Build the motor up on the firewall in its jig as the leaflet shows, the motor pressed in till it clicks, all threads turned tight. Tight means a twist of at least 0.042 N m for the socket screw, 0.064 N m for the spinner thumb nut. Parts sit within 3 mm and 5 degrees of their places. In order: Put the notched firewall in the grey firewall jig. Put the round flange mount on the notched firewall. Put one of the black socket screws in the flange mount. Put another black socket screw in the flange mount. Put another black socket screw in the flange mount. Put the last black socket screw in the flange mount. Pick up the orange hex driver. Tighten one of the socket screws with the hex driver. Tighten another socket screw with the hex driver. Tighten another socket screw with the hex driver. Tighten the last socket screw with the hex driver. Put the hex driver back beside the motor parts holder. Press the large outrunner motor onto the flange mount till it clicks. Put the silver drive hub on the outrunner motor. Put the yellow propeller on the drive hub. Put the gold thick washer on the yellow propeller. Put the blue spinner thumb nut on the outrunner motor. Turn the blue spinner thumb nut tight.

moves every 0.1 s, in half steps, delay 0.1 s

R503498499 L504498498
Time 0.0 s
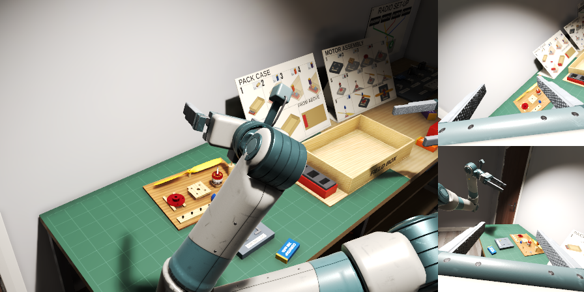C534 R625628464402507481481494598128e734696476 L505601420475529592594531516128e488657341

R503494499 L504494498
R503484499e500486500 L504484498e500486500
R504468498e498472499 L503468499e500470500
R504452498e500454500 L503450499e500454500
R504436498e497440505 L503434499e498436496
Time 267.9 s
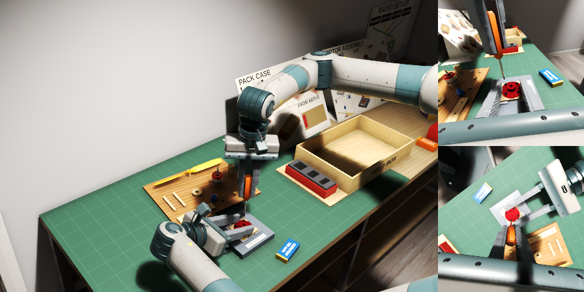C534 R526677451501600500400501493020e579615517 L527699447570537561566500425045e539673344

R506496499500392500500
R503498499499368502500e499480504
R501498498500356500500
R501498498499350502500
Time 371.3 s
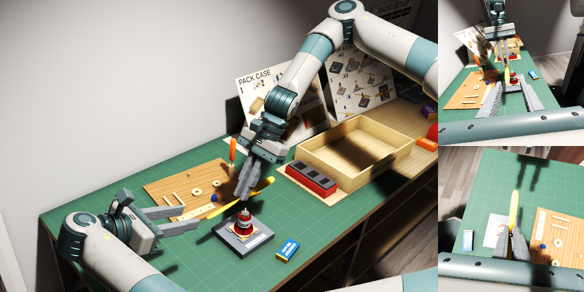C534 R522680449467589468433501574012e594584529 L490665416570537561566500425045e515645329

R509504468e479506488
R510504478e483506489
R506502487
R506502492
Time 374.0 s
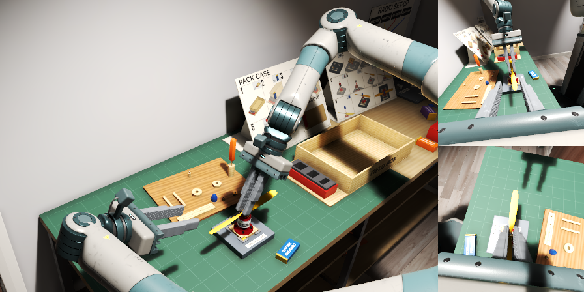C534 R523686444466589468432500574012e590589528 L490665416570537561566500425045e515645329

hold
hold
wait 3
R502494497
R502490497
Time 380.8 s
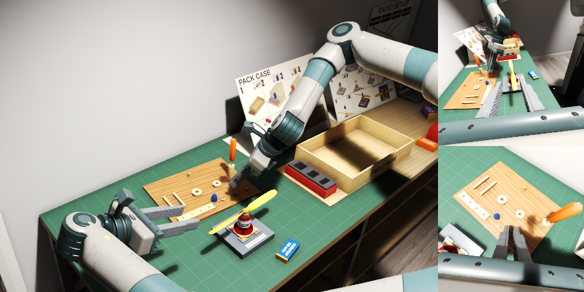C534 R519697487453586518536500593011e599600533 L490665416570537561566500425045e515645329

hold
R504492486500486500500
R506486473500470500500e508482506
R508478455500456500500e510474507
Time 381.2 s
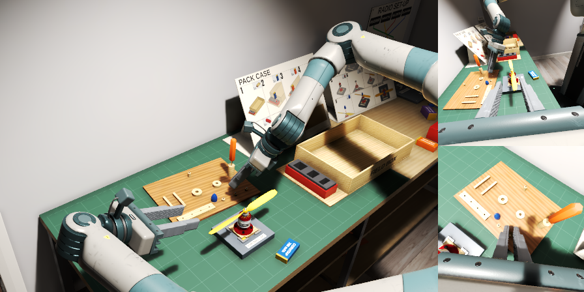C534 R520696485451586515528499596011e600600533 L490665416570537561566500425045e515645329

R510470442500450500500e507470504
R514466432498448499500e510474507
R515460426498448499500e509486504
R516460422498448499500
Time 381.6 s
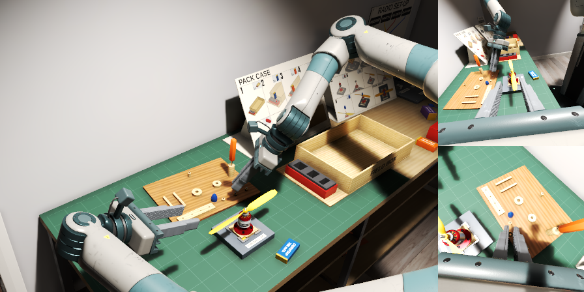C534 R521692477450586503505500600011e601595534 L490665416570537561566500425045e515645329

R517458420499448502500
R518458418499446502500
R520458420499446502500
R521460418498446499500e478454486
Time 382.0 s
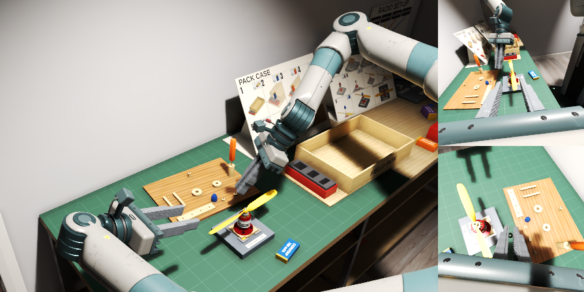C534 R523685463451586487473500596010e602592534 L490665416570537561566500425045e515645329

R520458420498448499500e473448482
R519460424498448499500e477454485
R520462430500448500500e482464488
R518468437500448500500e483472489
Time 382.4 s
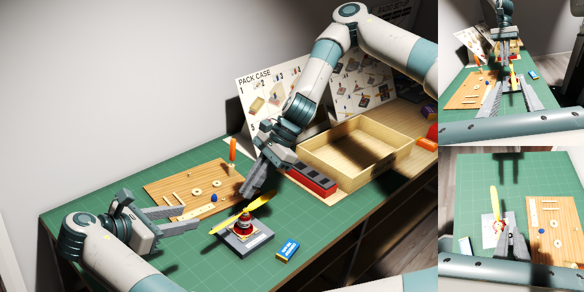C534 R526680452457586474448500585010e599585532 L490665416570537561566500425045e515645329

R515474448500450500500e487482491
R512488464498464499500e490500493
R507502478498478499500e496514499
R504508491
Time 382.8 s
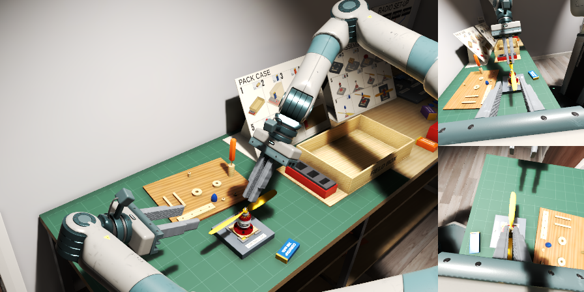C534 R527678446463586466433501574010e598584532 L490665416570537561566500425045e515645329

R502510497
hold
hold
hold
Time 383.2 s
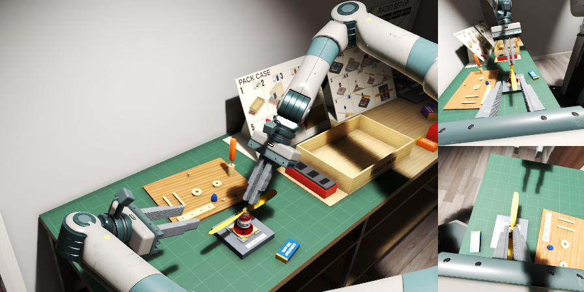C534 R527679446463586465432501574010e598586532 L490665416570537561566500425045e515645329

hold
R493502493
R484506487
R481506485
R483506486
R488504492
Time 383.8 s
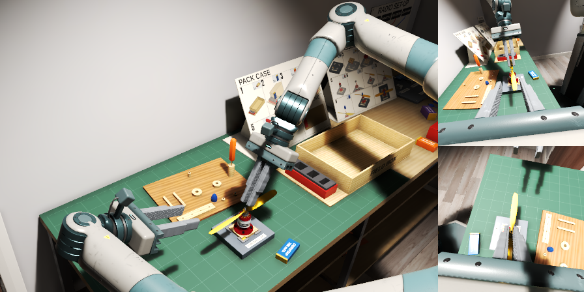C534 R525680445463586465432501574010e595586530 L490665416570537561566500425045e515645329

R494504494501500503500
hold
R501502498
R501502498
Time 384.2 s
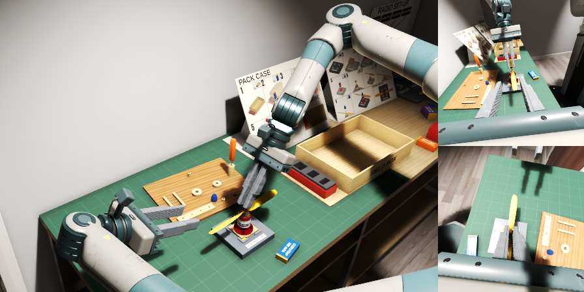C534 R524681444463586465432500574010e594587530 L490665416570537561566500425045e515645329

R501504498
R501506498
R501508498
R503508499
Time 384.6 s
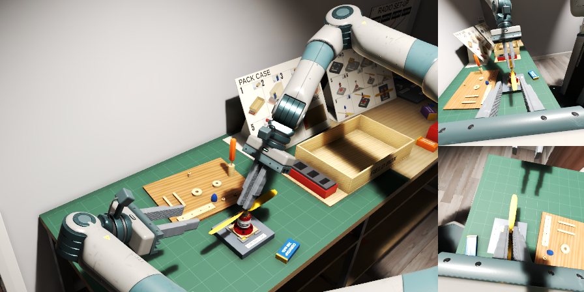C534 R524682444462586465432500574010e594588530 L490665416570537561566500425045e515645329

R503510499
hold
hold
hold
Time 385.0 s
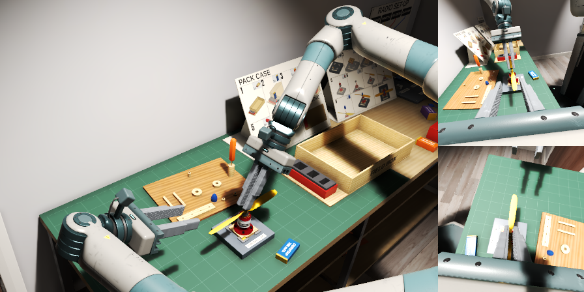C534 R524682444462586465432500573010e594588530 L490665416570537561566500425045e515645329

R503504499
R503500499
R501498498
hold
R501500496
R501502496
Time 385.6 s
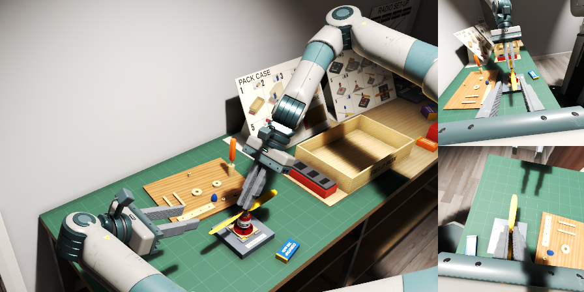C534 R524682444463586465432500574010e594588530 L490665416570537561566500425045e515645329

R502504497
R502508497
hold
hold
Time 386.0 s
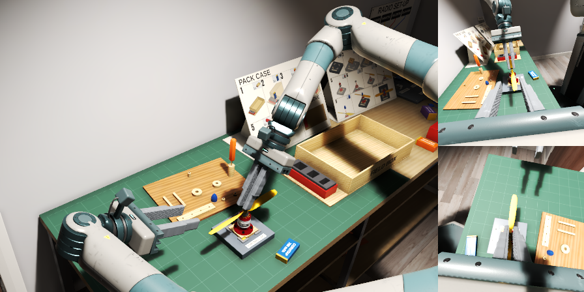C534 R524682444462586466432500574010e594589530 L490665416570537561566500425045e515645329

hold
R501504498
R501496498e493490496
R501488498
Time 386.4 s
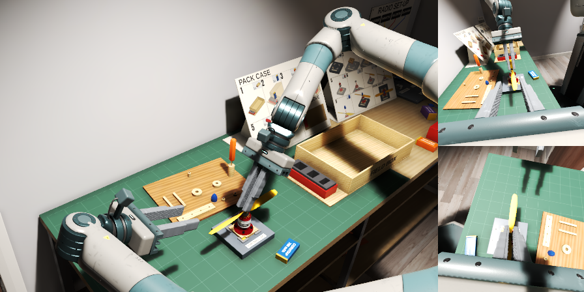C534 R523683444463586465432500574010e594589530 L490666416570537561566500425045e515645329

R501488498
R504492498
hold
hold
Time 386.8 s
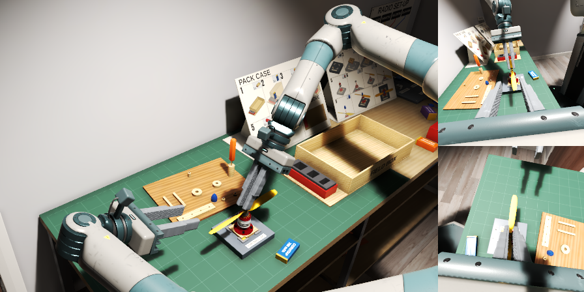C534 R523682444462586465432500574010e594587530 L490665416570537561566500425045e515645329

R501498498
hold
R501498498
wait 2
R501500498
R501502498
R501506498
R501506498
R502506497
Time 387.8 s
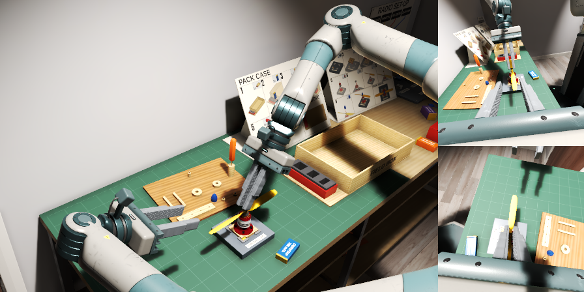C534 R523682444462586465432500574010e593588530 L490665416570537561566500425045e515645329

R502504497
hold
R503500499
hold
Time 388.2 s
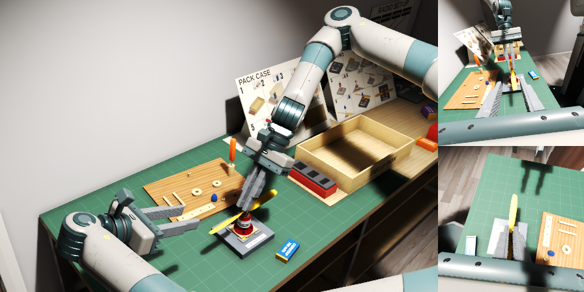C534 R523683444462586465432500574010e593589530 L490665416570537561566500425045e515645329

hold
R501502498
R501506498
R501506498
R501506498
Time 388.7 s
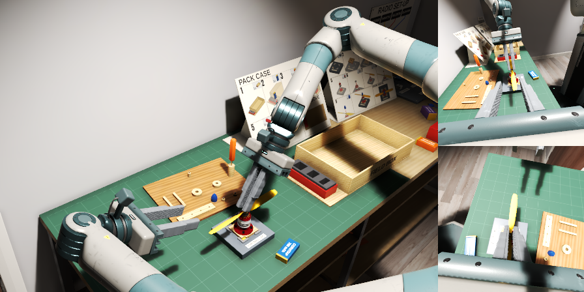C534 R523684444463586465432500574010e593589530 L490665416570537561566500425045e515645329

hold
R503502499500500500512
hold
R501500498
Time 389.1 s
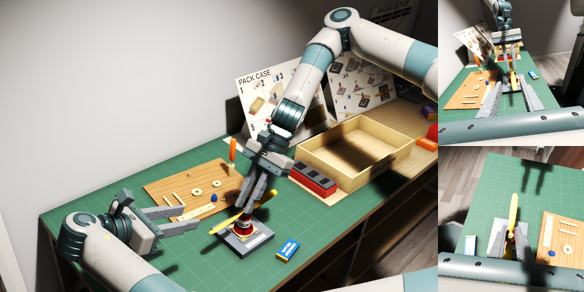C534 R523684444463586465432500574022e593590530 L490665416570537561566500425045e515645329

hold
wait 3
R504496498
R503494499
R503488499
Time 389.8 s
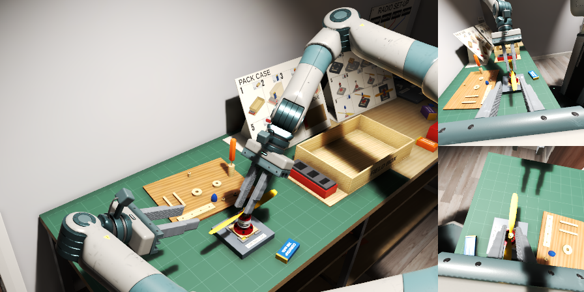C534 R523684444463586465432500574022e593589530 L490665416570537561566500425045e515645329

R501484498
R501476498
R499470502500500500512
R483468522e502466497
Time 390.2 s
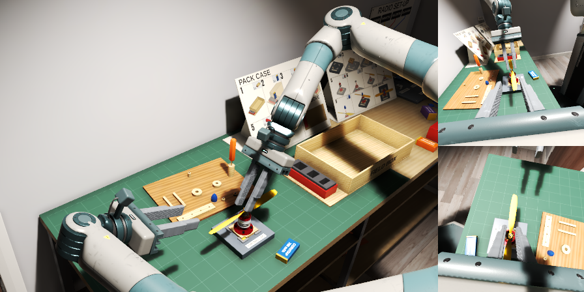C534 R523681444462586465432500574034e594588530 L490665416570537561566500425045e515645329

R465470546
R450486575500498500500
R444506595500494500500
R449534606500492500500
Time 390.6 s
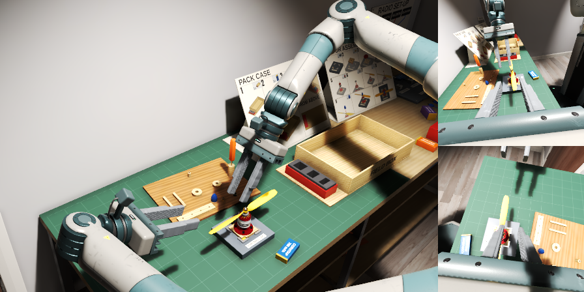C534 R516679455464586465431501572034e596583531 L490665416570537561566500425045e515645329

R455552607499492502500
R459564598499492502500
R461564587498492503500
R465550568
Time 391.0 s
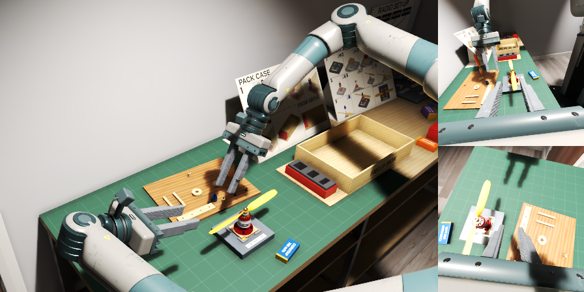C534 R510687469465586462428501570034e599590533 L490665416570537561566500425045e515645329

R470538549501496503500
R474526536
R477522528
R483522518
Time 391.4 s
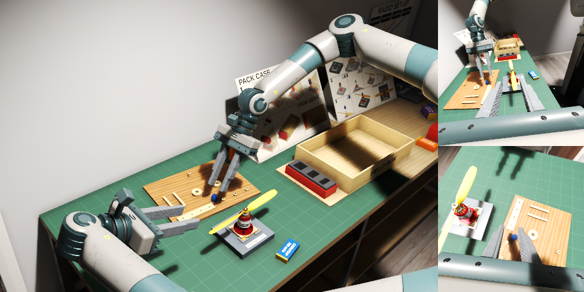C534 R506693476465585461427501568034e599596533 L490665416570537561566500425045e515645329

R489524509
R496522502
R500516500
R501508498
